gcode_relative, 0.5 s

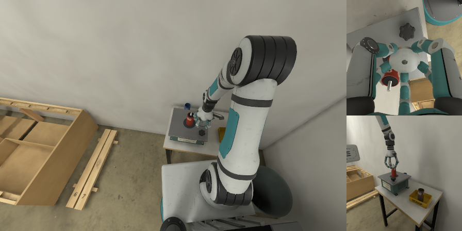R 466 -62 296, 0 0 -100, -5 100 0, 51, tips 0 -33 146, 33 -11 146, 20 28 146, -19 28 146, -32 -10 146. Base. Camera 13 180 1061, 57 -5 -82, -9 -100 0

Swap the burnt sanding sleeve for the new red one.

G91 G1 X65.6 Y44.0 Z34.3 A0.0 B0.0 C0.0 S36.9
